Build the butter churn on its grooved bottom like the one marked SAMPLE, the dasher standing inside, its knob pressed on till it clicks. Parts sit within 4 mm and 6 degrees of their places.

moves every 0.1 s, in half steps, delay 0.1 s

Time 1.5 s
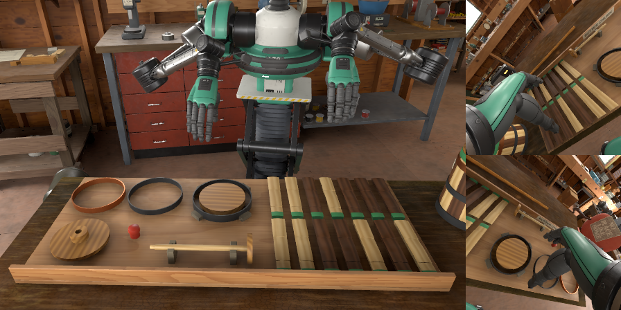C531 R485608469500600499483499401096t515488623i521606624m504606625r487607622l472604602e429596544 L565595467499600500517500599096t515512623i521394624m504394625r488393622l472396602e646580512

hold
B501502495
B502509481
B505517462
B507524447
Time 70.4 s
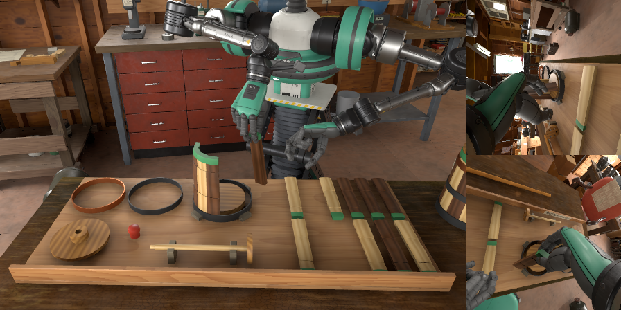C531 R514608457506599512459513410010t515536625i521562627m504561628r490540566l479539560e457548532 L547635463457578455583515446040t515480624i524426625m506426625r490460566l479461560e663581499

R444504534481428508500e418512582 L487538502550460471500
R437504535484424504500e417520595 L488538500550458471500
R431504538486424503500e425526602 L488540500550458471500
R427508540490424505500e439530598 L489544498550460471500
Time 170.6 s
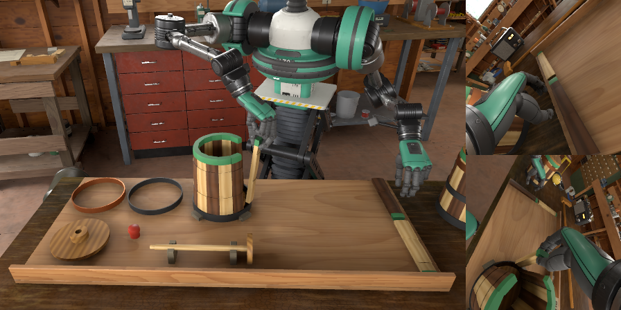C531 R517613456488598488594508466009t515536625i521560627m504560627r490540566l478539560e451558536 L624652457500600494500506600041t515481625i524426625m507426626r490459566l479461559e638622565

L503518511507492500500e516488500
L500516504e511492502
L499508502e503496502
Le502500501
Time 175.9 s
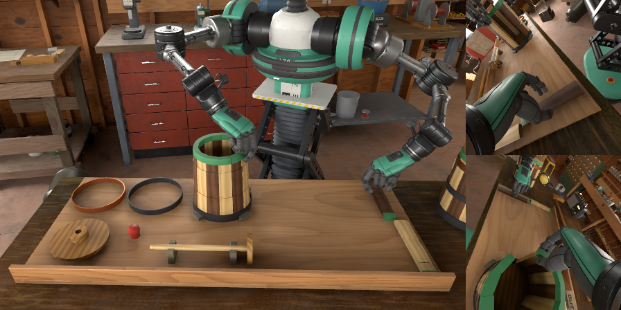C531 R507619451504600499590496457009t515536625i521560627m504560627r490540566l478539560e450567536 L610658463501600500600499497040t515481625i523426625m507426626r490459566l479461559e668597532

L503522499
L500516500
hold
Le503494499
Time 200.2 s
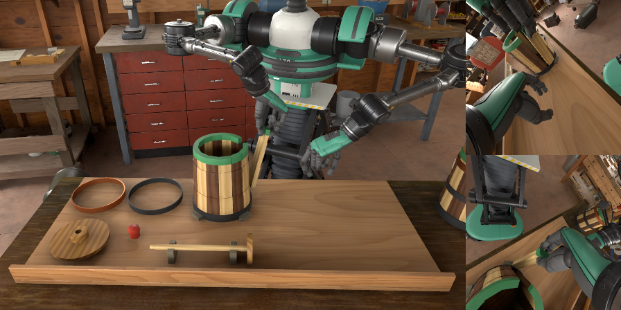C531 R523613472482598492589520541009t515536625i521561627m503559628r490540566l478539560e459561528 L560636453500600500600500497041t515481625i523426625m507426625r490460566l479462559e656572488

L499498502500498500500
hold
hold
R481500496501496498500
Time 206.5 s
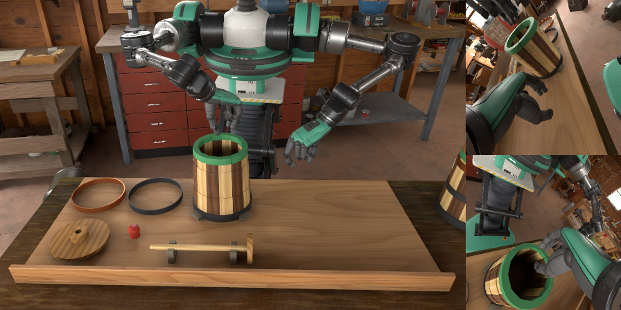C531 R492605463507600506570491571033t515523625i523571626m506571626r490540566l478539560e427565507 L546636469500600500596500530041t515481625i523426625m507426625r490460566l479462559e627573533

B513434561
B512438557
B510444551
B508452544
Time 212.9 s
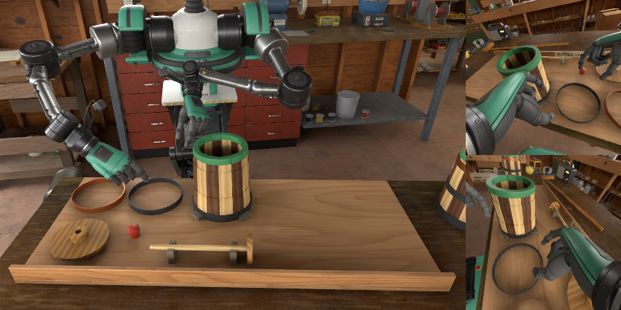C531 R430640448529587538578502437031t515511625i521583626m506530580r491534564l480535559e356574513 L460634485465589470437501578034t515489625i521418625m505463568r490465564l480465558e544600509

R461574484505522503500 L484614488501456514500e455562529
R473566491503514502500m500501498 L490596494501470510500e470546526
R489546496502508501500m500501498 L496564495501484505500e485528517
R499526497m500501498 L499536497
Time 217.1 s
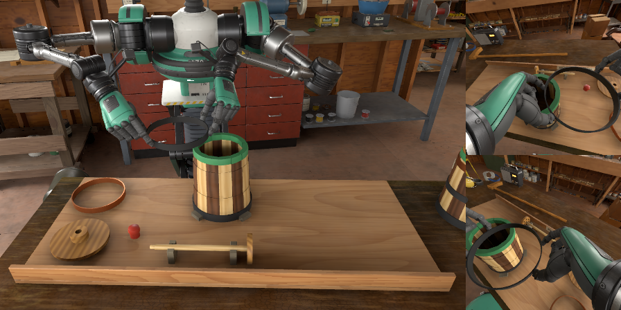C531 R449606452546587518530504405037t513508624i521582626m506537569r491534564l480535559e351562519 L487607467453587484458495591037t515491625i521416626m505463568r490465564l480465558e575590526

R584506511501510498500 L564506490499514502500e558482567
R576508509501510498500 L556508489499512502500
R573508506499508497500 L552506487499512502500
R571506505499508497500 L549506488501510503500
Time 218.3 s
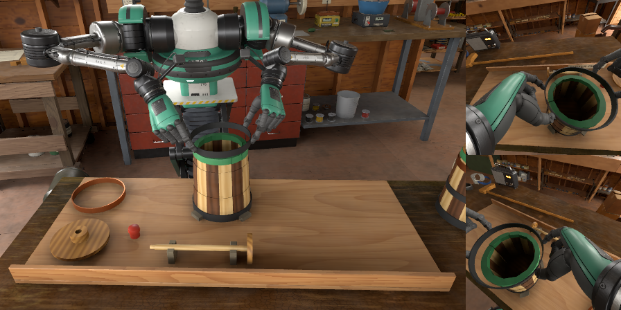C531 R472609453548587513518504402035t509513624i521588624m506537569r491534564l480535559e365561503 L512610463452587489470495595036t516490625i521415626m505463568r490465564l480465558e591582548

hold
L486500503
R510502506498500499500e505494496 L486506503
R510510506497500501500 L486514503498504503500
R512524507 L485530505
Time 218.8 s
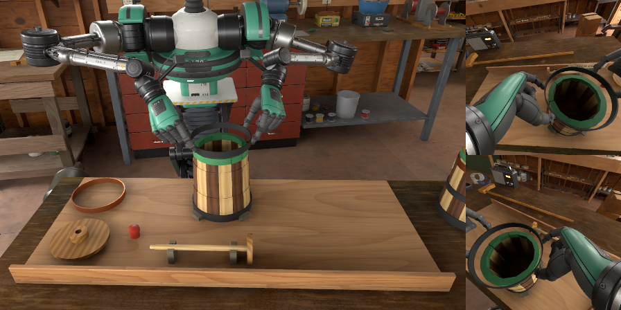C531 R472610453547587512518504402035t511512624i522587625m506537569r491534564l480535559e365561503 L512612463451587489470495595036t516490625i521415626m505463568r490465564l480465558e591583549

R512538507497498501500 L485542505497502505500
R510550506 L486554503
R510556506 L486558503
R510560506t507497500i499494501 L485558502
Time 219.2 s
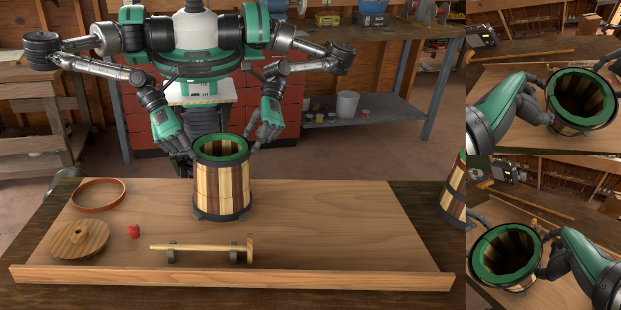C531 R472618453546588511518503402035t511512624i522587625m506537569r491534564l480535559e365563502 L512620463450586488470496595036t516490625i521415626m505463568r490465564l480465558e591584551

R510558506t510496500i498495501e509526493 L485558502
R510558506498500499500t510496500i498495501e512524491 L487558502
R512558507t511500501i500493501e512524491 L490556501
R510556506t512503501i503493501 L487552502
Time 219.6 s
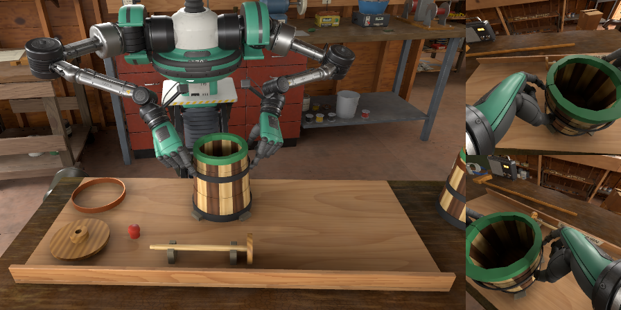C531 R472632453546588510518502402038t510507624i518584626m506537569r491534564l480535559e367570501 L511634463450586488470496595036t516490625i522416626m505463568r490465564l480465558e590589552

R510546506t512508501i503493500 L488544500
R510536506 L487536502
R512528507 L487528502
R512520507 L487518502
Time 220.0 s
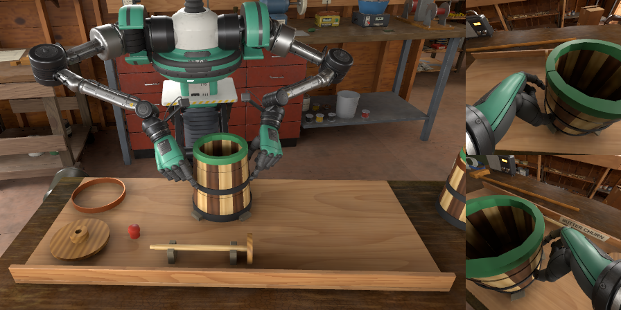C531 R472640453546588510518502402037t511508624i520583626m506537569r491534564l480535559e368574501 L511642463450586488470496595036t516491625i522416626m505463568r490465564l480465558e589592553

R510512506 L487512502
R510506506
hold
hold
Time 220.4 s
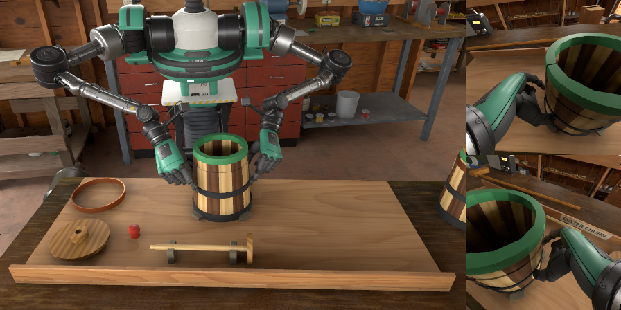C531 R472642453546588510518502402037t512508624i520583626m506537569r491534564l480535559e368575501 L511644463450586488470496595036t516491625i522416626m505463568r490465564l480465558e589592553

R502498504 L498498503
R492498502 L510496506
R482494499 L519494507
R475486495t499501500i500504499 L525488508t493498499i497500499
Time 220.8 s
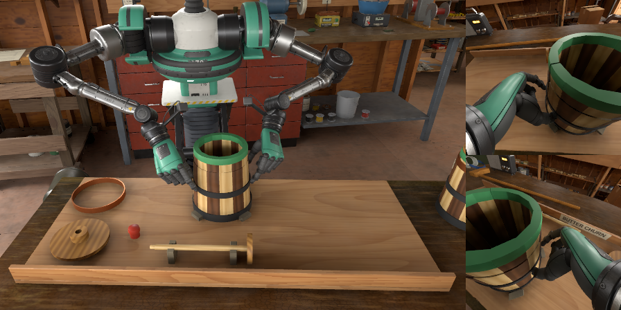C531 R470641453547588511519502402030t519513625i521578626m506537569r491534564l480535559e366575502 L514643464449585488471496596031t522488625i523420626m505463568r490465564l480465558e590591555

R472472492t494498499i500506499 L529474510t487501499
R471462494t494497499e478472517 L527460509t492502500i498497500
R467472497t498498500i500501500e477476519 L517450506t500502500
R462492501t501499500e474486524 L507440504t503501500
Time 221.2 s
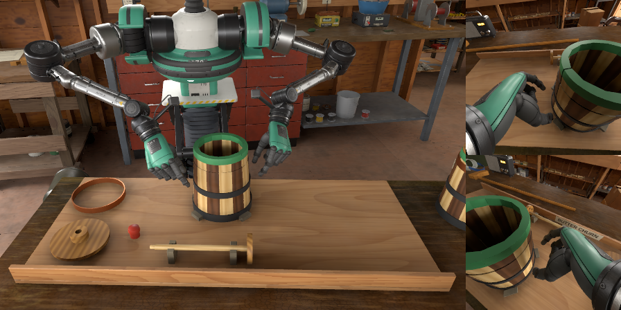C531 R464635451547588510518502402035t514511624i521583625m506537569r491534564l480535559e362570506 L519636466449585488471496596034t513489624i520417625m505463568r490465564l480465558e593584558

R452506506t501500500e470496531 L500416504
R440506506e465494539 L495388504
R425510509e458494551 L487380506e504468489
R415510510501500498500e458494559 L472388509
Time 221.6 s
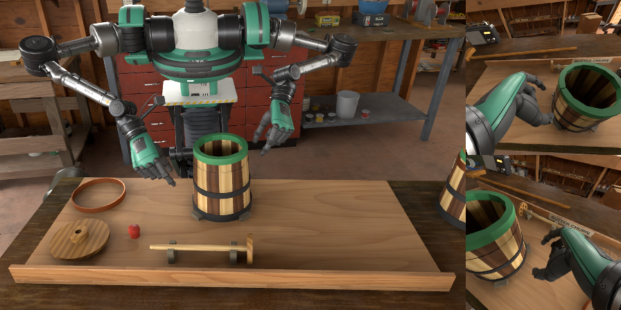C531 R452637453547588511518502402035t515511624i521583625m506537569r491534564l480535559e355569513 L518616466449585488470496595035t515489624i520417626m505463568r490465564l480465558e594578558

R410510509 L438420510
R409512508 L405456511
R408514510 L379482511501500498500
R406514509 L369492512
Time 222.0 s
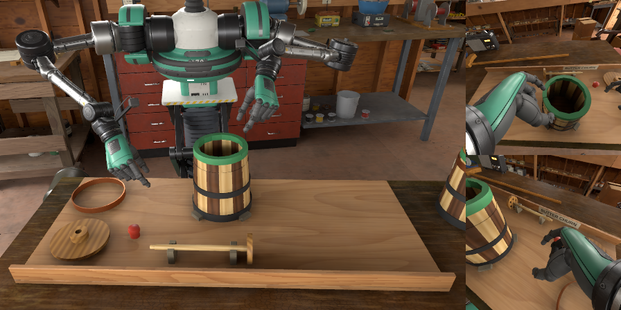C531 R436639454548587511518502402035t515511624i521583625m506537569r491534564l480535559e348568524 L504605468449585488471496595035t515489624i520417626m505463568r490465564l480465558e591581548

R406512509 L363500514e414540379
R406512509 L365508515
R408510510500500500500 L370522515
R408512510 L373538517
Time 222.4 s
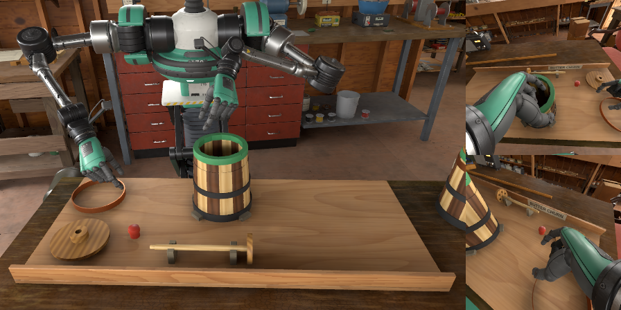C531 R415642456548587511518503402035t515511624i521583625m506537569r491534564l480535559e342569540 L473606471450586488470496595035t515489624i520417626m505463568r490465564l480465558e569592520

R408512510 L375548518e392532440
R408512510 L378554518500500500500e392528451
R409512511 L383562512e397528466
R409512511 L392574505e405532480
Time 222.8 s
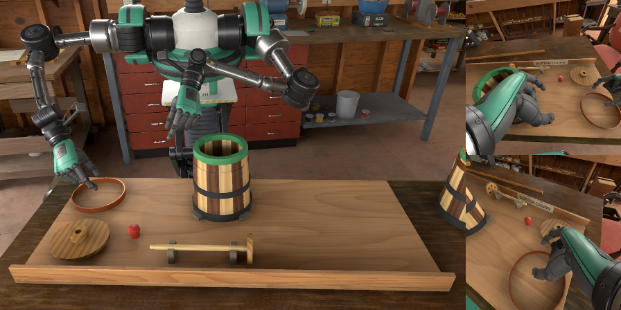C531 R396645458548587511518503402035t515511624i521583625m506537569r491534564l480535559e340569549 L448617475450586489470495595035t515489624i520417626m505463568r490465564l480465558e547598509

R412512510501500498500 L403586495500500500500e415532494
R418516509 L411598489e424534503
R433520507 L418602486e428532508
R450526505 L425604485e432532513
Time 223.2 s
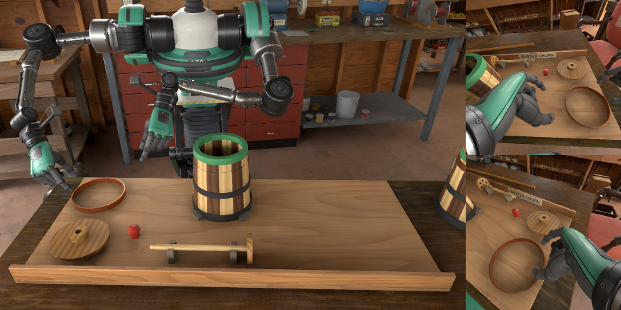C531 R379648460549586511518503402035t515511624i521583625m506537569r491534564l480535559e340569552 L429636473451586489470495595035t515489624i520417626m505463568r490465564l480465558e530604509

R468528502 L442596488e444528515
R480526502 L461584491502500501500e462522517
R490520501 L483558494
R496516502 L497534498
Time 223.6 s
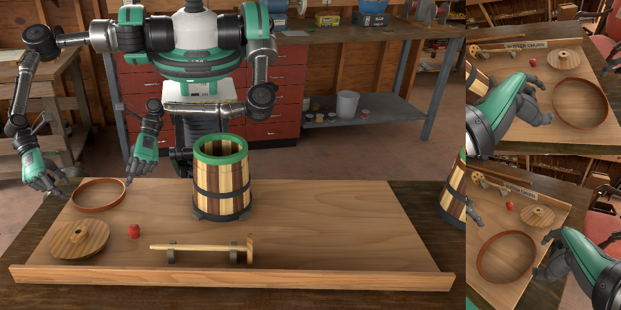C531 R374653460549586512518503402035t515511624i521583625m506537569r491534564l480535559e340569551 L419652472451586489471495595035t515489624i520417626m505463568r490465564l480465558e521608511

R501512503 L503518499
R502508501 L503510499
hold
hold
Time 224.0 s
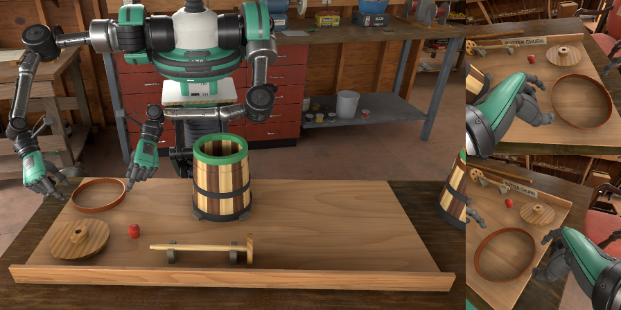C531 R374655460549587512518503402035t515511624i521583625m506537569r491534564l480535559e340569549 L419656471450586489470495595035t515489624i520417626m505463568r490465564l480465558e521610512

hold
R504510498502500501500 L497514501498502499500
R508520495503500502500 L494530499496504500500
R509528496 L489536498e489518514
R509528501 L489530498e488524521
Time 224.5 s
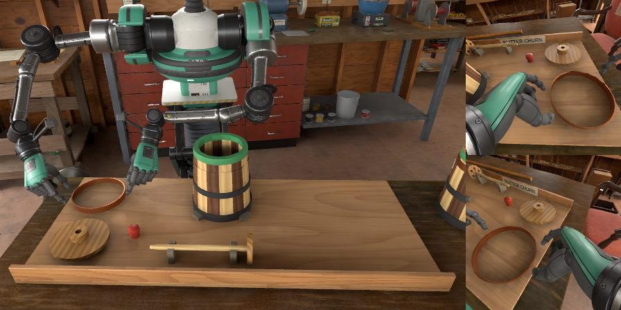C531 R375659460548587513518505402035t515511624i521583625m506537569r491534564l480535559e341569546 L418660471450586489472497596035t515489624i520417626m505463568r490465564l480465558e519612514

R510522503 L489520498e488520516
R511512504 L492512498e488510509
R516506505 L486504496
R517502503 L481504496t501500501
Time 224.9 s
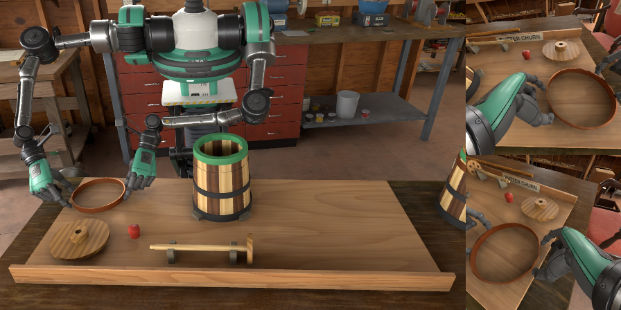C531 R378662460548587513518505402035t515511624i521583625m506537569r491534564l480535559e341570544 L416663471450586489472496596035t514490624i520417626m505463568r490465564l480465558e517614516

R514500504 L480504498t503499501
R514500504t502500501 L485504498t505498501i502499500
R512496503t505501501i501498501 L487500499t509497501i504500500
R511488502501500498500t507501501i503497501 L487492499t511496501
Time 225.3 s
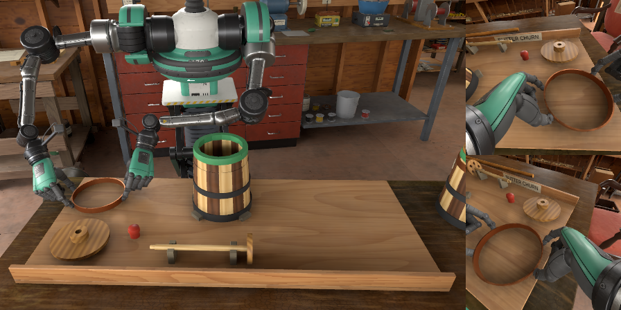C531 R379661461548587512517505402036t512510624i519584625m506537569r491534564l480535559e341570545 L415663470451586490472496596036t512490624i520416625m505463568r490465564l480465558e515614516

R511468502t509502501i504496501 L488470500497502501500t512495501i504502500
R518444501t509503500i503495500 L495442501t512495500i503503500e503480483
R536424503t509504500i503493500 L510420503t513495499i503505500e517466471
R550414502 L523410500t512497499i503507500e529466471
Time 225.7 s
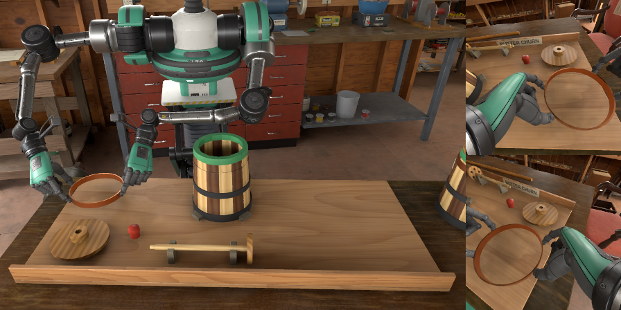C531 R380652460548587512516504401037t512509624i520585626m506537569r491534564l480535559e340569551 L416654470451587489472497596036t514490625i521414625m505463568r490465564l480465558e518611513

R563412500 L536408498t512498498i502508500e539472477
R571414498 L544408496t511496499e545474480
R574414498 L549410497t510493499i501508500e547472484
R575414499502498497500t506504500i501497500 L550412498e546472486
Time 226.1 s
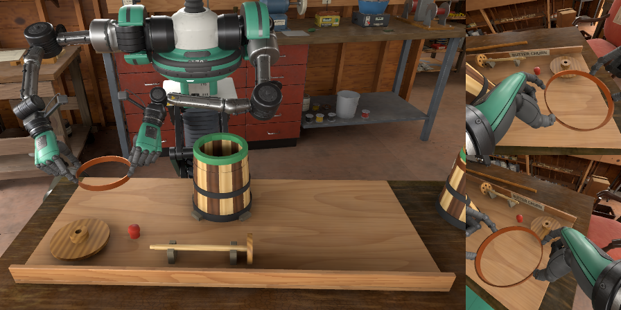C531 R389637459547587512516504401037t512509624i521585626m506537569r491534564l480535559e340568555 L425639469451587489472497596039t516493623i522415625m505463568r490465564l480465558e525607510

R578416498t509505500 L553414497
R583424498t512507500i502496500 L559420498
R588428497t513509500i503495500 L565424497
R594432495i503493500 L568428496e554486507
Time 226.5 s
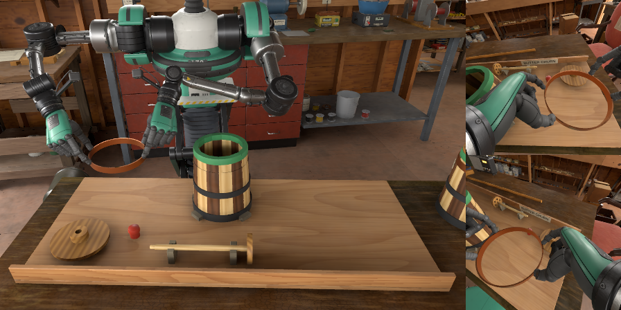C531 R405619458547587512517505402037t511510624i521586626m506537569r491534564l480535559e340567552 L441621468451586488472497596039t516493623i521414625m505463568r490465564l480465558e539601508

R595434496499498497500t513510500i503492500 L570432495
R598442496 L573440495
R603458496 L578456495
R610474496 L583474494
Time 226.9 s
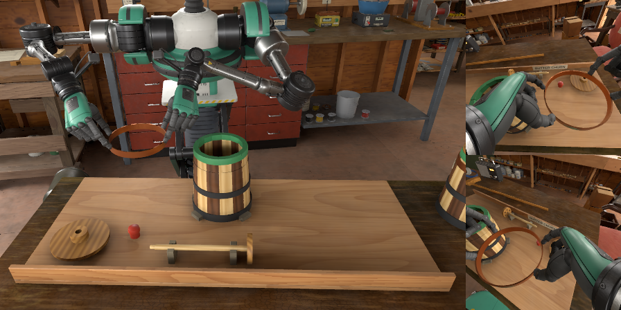C531 R421608457547587512517505402037t511510624i521586626m506537569r491534564l480535559e341565542 L458609466451587488471497596039t516492623i520414625m505463568r490465564l480465558e552598512

R614488496 L587488494e581488544
R617498495 L592496494e585486553
R619502496 L592500494e582484561
R616502497 L589502495
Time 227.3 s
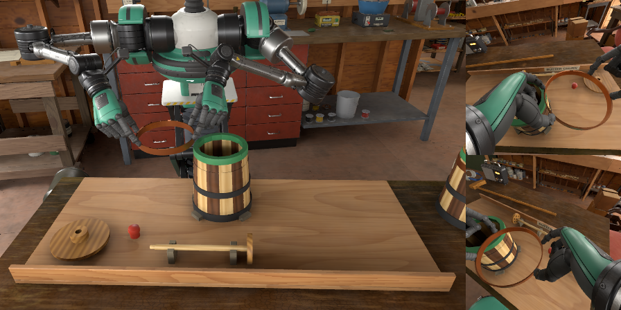C531 R439607455547587513517505402037t511510624i521586626m506537569r491534564l480535559e345564531 L476608465451587488471497596039t516492623i520414625m505463568r490465564l480465558e566596519

R609500498 L582500495
R600502497 L572502497
R590504498 L562502498
R582504500 L555504498
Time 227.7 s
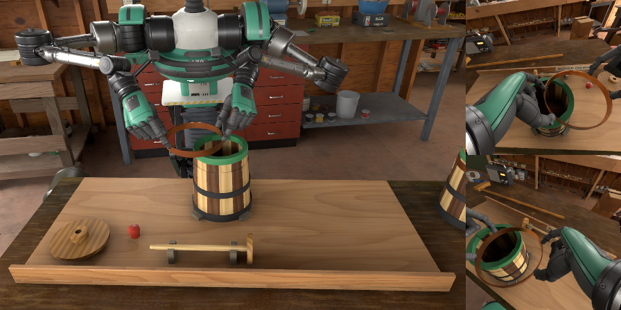C531 R458608454547587513517505402037t511510624i521586626m506537569r491534564l480535559e354564515 L494609463452587488471498596039t516492623i520414625m505463568r490465564l480465558e580592533

R577504500e548496447 L550504498501504503500
R572504501 L546506497
R560502501499500497500 L533502499
R545502503 L518502501501502503500
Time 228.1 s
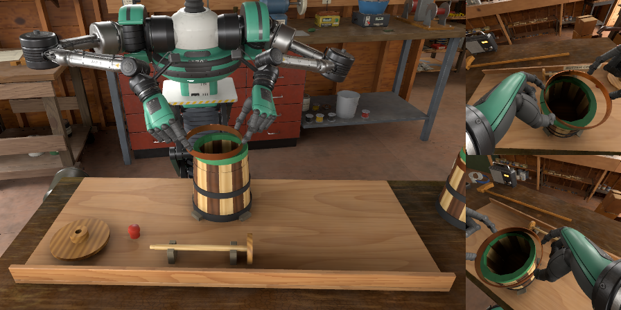C531 R471609453547587512517505402037t511510624i522586626m506537569r491534564l480535559e364564503 L508610462452587488472498596039t516492623i520414625m505463568r490465564l480465558e588587546

R530500504 L502502501
hold
L487498502
hold
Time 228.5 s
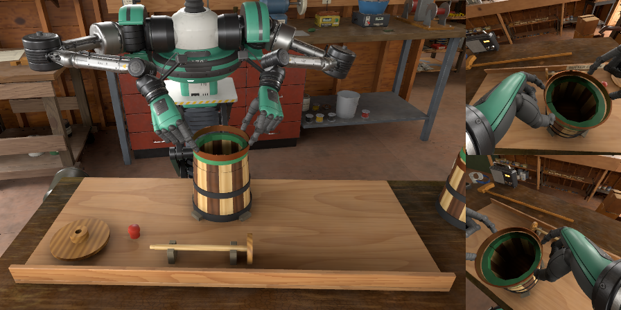C531 R474609452547587513517505402037t511510624i522586626m506537569r491534564l480535559e366564502 L510611462452587488471497596039t516492623i520414625m505463568r490465564l480465558e589586547

hold
R515490502504498500500 L487494502504504505500
R518486501508498502500 L488490500509504508500
R516492500508498502500 L489496498509502508500
R515504502504500500500 L487504499506502506500
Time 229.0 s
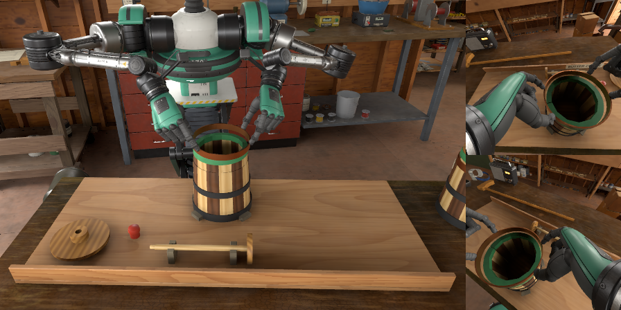C531 R474608452545588516517509402037t511510624i522586626m506537569r491534564l480535559e367563501 L511610462450586492471493596039t516492623i520413625m505463568r490465564l480465558e589586547

R512506507503500499500 L484508504
R512504512 L483504509
R511502513 L484502511
R512504512496500495500 L483502509496504502500
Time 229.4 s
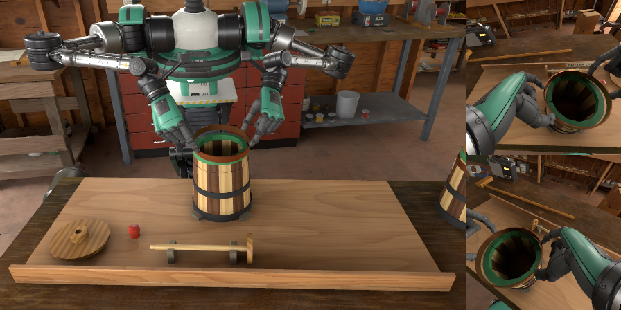C531 R474609452545588518517511402037t511510624i522586626m506537569r491534564l480535559e368563500 L511612462449586493471491595039t516492623i520413625m505463568r490465564l480465558e589586547

R511506509493500496500 L484506507493504500500
R511508509490498497500 L484506507492504502500
R511506509490498497500 L484506504492502502500
R512504507493500496500 L484504504492502502500
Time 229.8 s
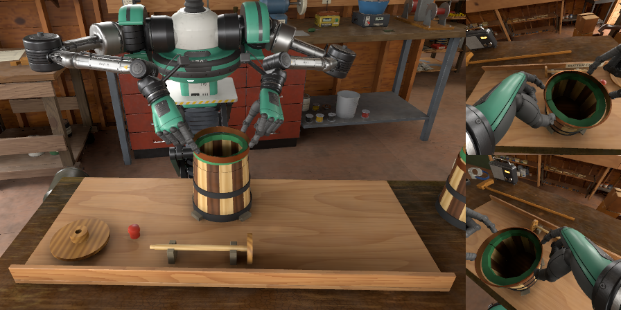C531 R474611453546588514518506402037t511510624i522586626m506537569r491534564l480535559e367564501 L510613463450586489472495596039t517491623i520413625m505463568r490465564l480465558e590586548

R514502508495500497500 L485502502495504501500
L486500503
hold
hold
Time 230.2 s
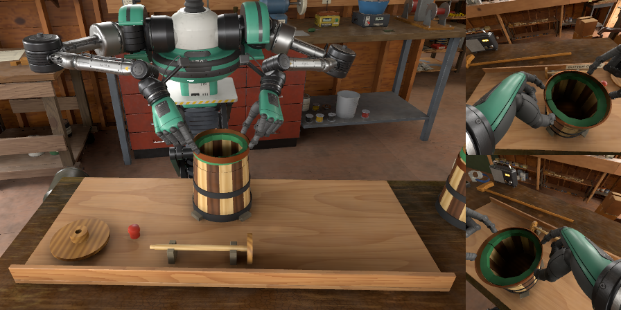C531 R474611453546588511517503402037t511510624i522586626m506537569r491534564l480535559e366565501 L510614463451586487472498596039t516491623i520413625m505463568r490465564l480465558e590586550

R510504506495498497500 L485504502495502501500
R510512506491498495500 L485512502490502501500
R511520509 L485520502
R512524507e505506496 L485524502
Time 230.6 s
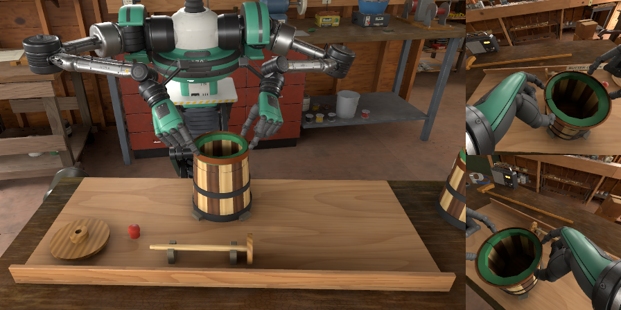C531 R474614453547588508517499402037t511510624i522586626m506537569r491534564l480535559e365567502 L510616463451586484471502596039t516492623i520414625m505463568r490465564l480465558e590587551

R512526507 L485524502e498504499
R513524505 L485522502
R513516505 L486516501
R512512507 L485510502
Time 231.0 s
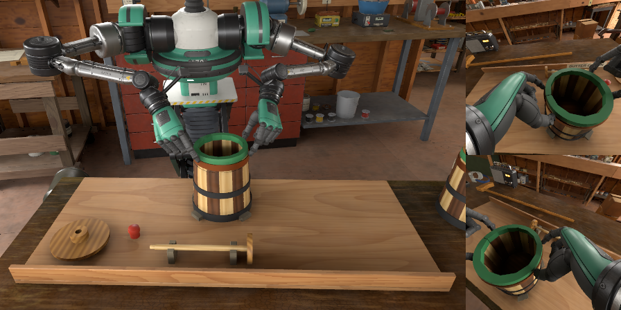C531 R474618453547588508517499402036t511510624i522586626m506537569r491534564l480535559e365567502 L510621463451586483471502596039t516492623i520414625m505463568r490465564l480465558e590587552

L486504503
hold
hold
R513498505
Rt504505500i502499500m499498517r499506502l499504501 L487502502t498496501i503500500m500501517r500495502l499496501
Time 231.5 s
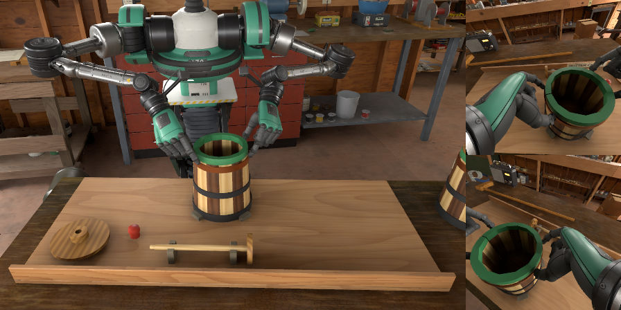C531 R474620453547588508517499401036t511510624i522586626m506537569r491534564l480535559e365568502 L510621463451586483472503596039t517492623i521414625m505463568r490465564l480465558e590587552

R505496503t504507500i502497500m500521552r499505502l499504500 L495502504t498490501m500476552
R495494501i502497500m501532552r500503501 L508500507t499487501m501466552
R480492498498500499500m501530532r500501499l500501498 L521496508i503501500
R471486494t504507500i501496500m501510507r500501498 L528490508t501492500
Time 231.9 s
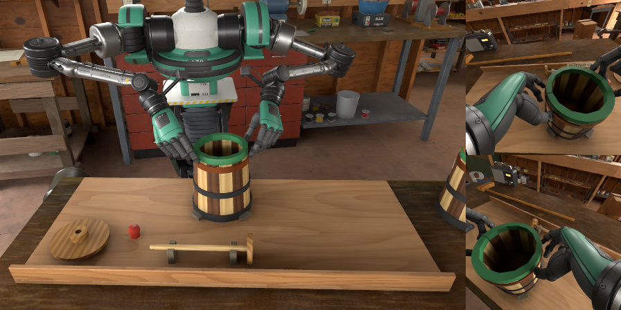C531 R472619453548587508518499402043t514516624i523584626m506564624r490539565l479539558e364568503 L512621464450585484472502596043t515481624i523413625m506434623r490460566l479461559e592585554

R469472493t502507499i500496499m500502500r500501498l500501498 L530474509t501493499i500507500m500502500r500499499l500500499
R472460492t501508499i500495500r500501498 L526464506498502499500t501481495i499515500m499511497r500500497l500500497
R480456495499498506500t500501500m500506501r500500503l501500503 L520474498495508492500t499500500i500505500m500499501r499500500l500500501
R487458499496496514500t499501501i500495500r500500503 L514494485491516488500i500504500r500500501l500500501
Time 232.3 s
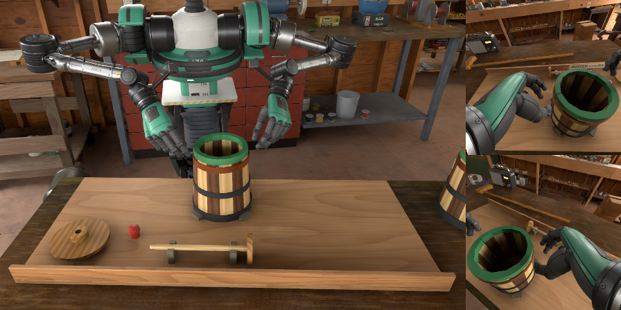C531 R466612452547588507518499402035t516523623i523579625m506566624r490540564l479540557e360565507 L517616465452586483475504597022t516468622i523423625m506437623r490460564l479461558e594580558

R491446499493494524500i500495500 L511510469483526478500i501504500
R489430498489492531500i500495500e513454489 L513516459476536469500t500503501i500505500
R487418499487490534500i500496500e515446490 L513518454472542462500i500504500m500499500
R486418501488490535500t501506499m500498499l500500499e521448489 L516518454472544462500t501498500i500501500m500501500
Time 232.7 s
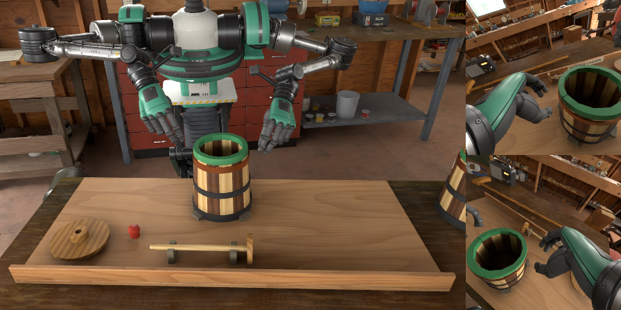C531 R463600451529596502523495403033t515523624i523573625m506570625r490540566l479539560e363557505 L521619457465592480500521598033t515476624i524427625m506431625r490460566l478461559e593582556

R486418501488490535500t502516496i499494499m500493498r500500497l500500497e524452491 L516518454470546461500t501486497i499505499m500506498r500500498l501500499
R486424501488490535500t500499500i500498500m500501500r499500500l500499500e524452491 L516520454470546461500t500501500i500503500m500499500r499500500l501500500
R488440500491492527500r500500501 L516522454470546461500t500504501r500500501
R493456500493494519500 L516520454470544461500r500500501l500500501
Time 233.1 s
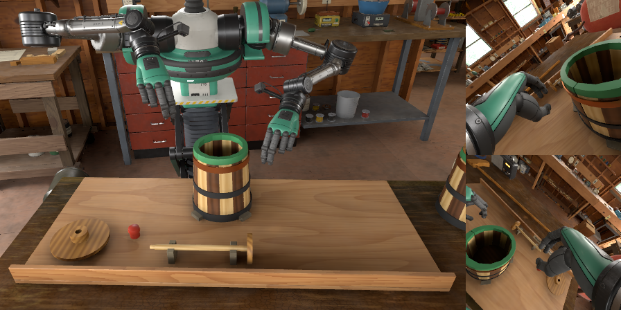C531 R460586451508600496530494405024t516529623i523569625m506568624r490540565l479539559e366550504 L524623448480594471534534588025t515471624i523430625m506432625r490460565l479461559e592584553

R496478500497498510500 L516520454470544461500m500499500
L513520452470546461500t500501500
L501522444470546461500
L488526439470546461500
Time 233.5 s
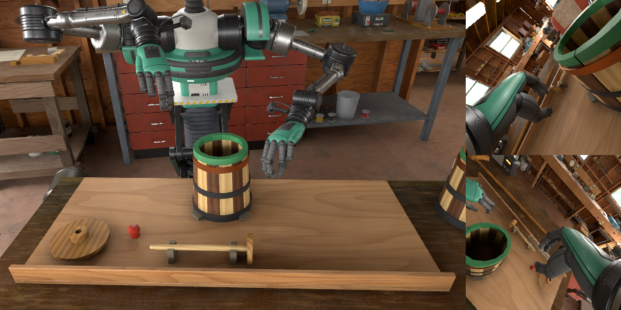C531 R459582451502600494532493405032t515524624i523570625m506570625r490540566l479538560e368546503 L527627438494589456568536564031t515476625i524430625m506430625r490460566l479461560e590585547

L475528433470546461500e464518436
L469528428468546460500
L464526425468546460500
L464528427470546461500
